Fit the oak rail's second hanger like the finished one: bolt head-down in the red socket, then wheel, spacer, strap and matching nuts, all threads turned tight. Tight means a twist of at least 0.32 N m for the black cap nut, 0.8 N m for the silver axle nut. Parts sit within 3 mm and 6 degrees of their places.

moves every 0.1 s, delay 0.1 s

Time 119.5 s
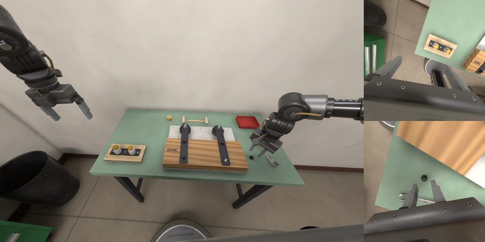C544 R595637336500600500438500578033e637541302 L396579338500600500600500508110e374499280

R500519500500478500500e498514504
R500523500500483500500e500517503
R500523500500491500500
R500516500
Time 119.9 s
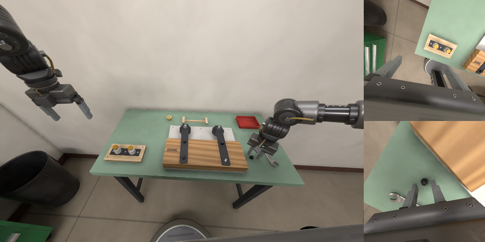C544 R595645336500600500419500558033e637545304 L396579338500600500600500508110e374499280

R500508500500500500476
R500503500
hold
hold
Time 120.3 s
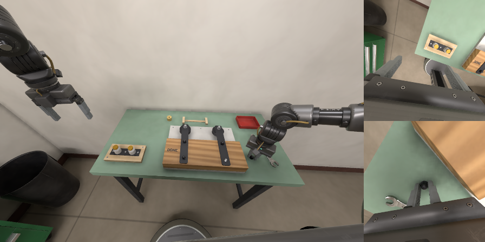C544 R595649336500600500418501558017e636548305 L396579338500600500600500508110e374499281

hold
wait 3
R500492500
R499481500500498500500
R496466499500489500500
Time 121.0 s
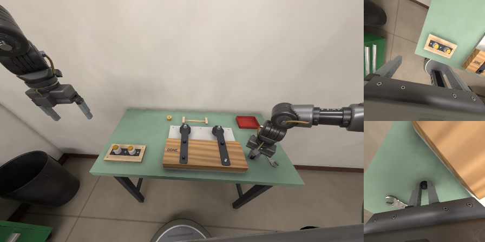C544 R595648336500600500418500558016e636548305 L396579338500600500600500508110e374499280

R492456497500477500500
R485453495500462500500e496472499
R479459493500450500500e491471503
R476474493499444500500
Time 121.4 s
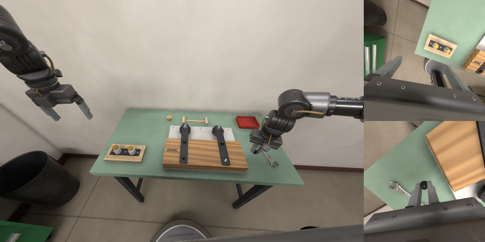C544 R591631335500600500404500529016e637539303 L396579338500600500600500508110e374499281

R475490493499443500500
R475498493499442500500
R476500493500442500500e483495515
R476500493500443500500e482494515
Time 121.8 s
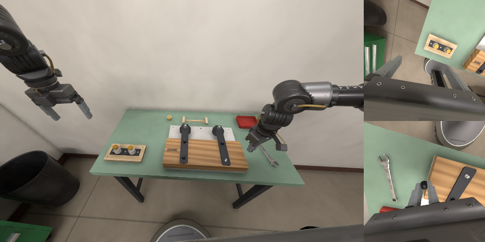C544 R581624332501600500414500449016e631533307 L396579338500600500600500508110e374499280

R475500492500443501500e482495514
R475500492499443501500e482497514
R476500493500443500500e480498515
R476500493500443500500e479497515
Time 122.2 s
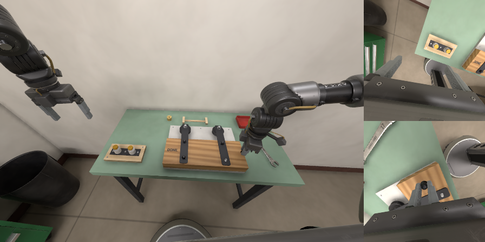C544 R571624328500600500480500402016e624530314 L396579338500600500600500508110e374499281

R476500493500443500500e480496514
R475500493499443500500e479496514
R476500493499443500500e477499514
R478500493499445500500e480497512
